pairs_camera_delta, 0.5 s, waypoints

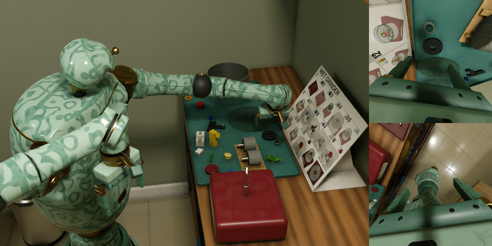R -150 182 1097, 7 82 56, -60 49 -64, 110. L 341 -3 1760, 2 46 89, -100 7 -1, 90. Base. Camera 1091, -6 -82 -57

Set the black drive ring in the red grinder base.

L: position x=+3 y=+36 z=+28 rotation rx=+0.1 ry=+0.1 rz=-0.2 grip=-20 | base forward=+0 left=+0 turn_left=+0.0
